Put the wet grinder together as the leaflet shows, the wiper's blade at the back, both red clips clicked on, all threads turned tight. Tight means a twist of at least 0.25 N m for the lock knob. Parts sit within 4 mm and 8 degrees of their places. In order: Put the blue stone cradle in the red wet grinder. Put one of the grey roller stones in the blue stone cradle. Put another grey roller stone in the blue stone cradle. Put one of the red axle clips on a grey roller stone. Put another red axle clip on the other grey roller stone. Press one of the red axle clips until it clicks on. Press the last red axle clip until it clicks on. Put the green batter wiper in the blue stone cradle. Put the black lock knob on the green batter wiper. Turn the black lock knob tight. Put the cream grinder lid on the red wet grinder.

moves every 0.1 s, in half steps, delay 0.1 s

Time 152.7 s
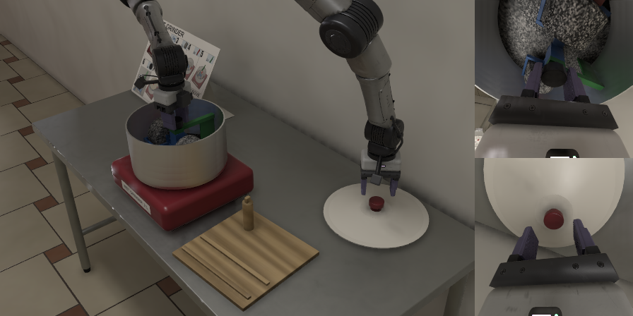C533 R583724550501600500401501513062e555603531 L452689587500600500560500580039e422615658

hold
hold
hold
hold
hold
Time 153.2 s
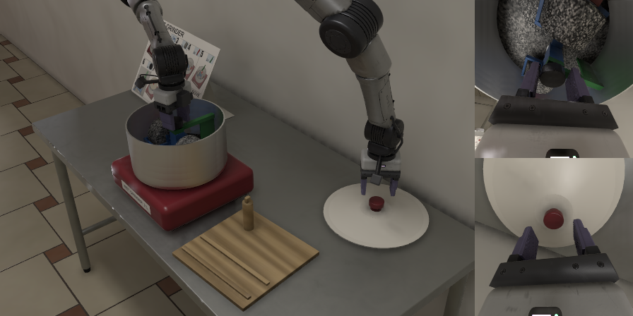C533 R583724551501600500401501513062e555603531 L452689588500600500561500579048e422614658

hold
R500506500
R500514500
R500528500
R502538500
R500542502
R500540502502500500500
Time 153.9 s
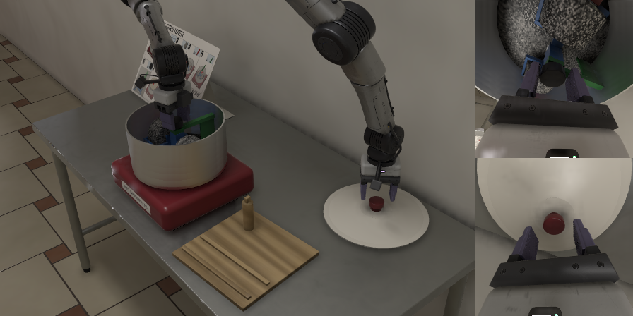C533 R584729550500600500401500513062e551610534 L453689587500600500561500579048e422614658

R500532500
R500522498500500500500
R502510500
hold
hold
